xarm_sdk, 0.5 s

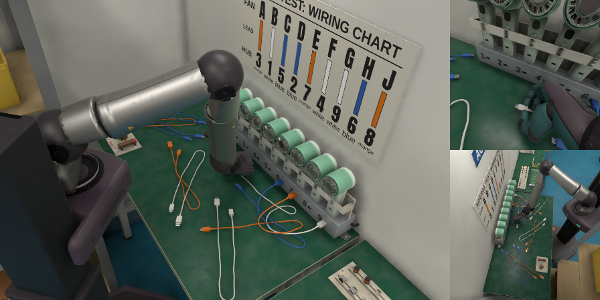R 462 -284 -4, 27 33 -91, 77 -64 0, 2, tips 18 34 106, 20 57 108, 7 44 67, -10 40 59, -21 39 53. Base. Camera -459 -472 901, 73 17 -66, 24 -97 1
arm.set_servo_cartesian([461.6, -283.5, -3.9, -180.0, -25.0, 50.2])
arm.set_gripper_position(17)
arm.move_thumb(17.7, 33.9, 106.0)
arm.move_index(19.7, 57.5, 107.8)
arm.move_middle(6.6, 44.0, 66.7)
arm.move_ring(-9.6, 40.1, 58.7)
arm.move_little(-21.1, 39.4, 53.4)
base.move(0.0, 0.0, 0.0)

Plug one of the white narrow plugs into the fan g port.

arm.set_servo_cartesian([455.8, -285.3, 35.2, -179.9, -25.3, 48.2])
arm.set_gripper_position(0)
arm.move_thumb(18.7, 38.8, 103.0)
arm.move_index(20.4, 50.4, 103.7)
arm.move_middle(6.6, 44.5, 62.9)
arm.move_ring(-10.1, 41.5, 56.6)
arm.move_little(-21.1, 40.6, 51.2)
base.move(0.1, -0.1, 0.0)
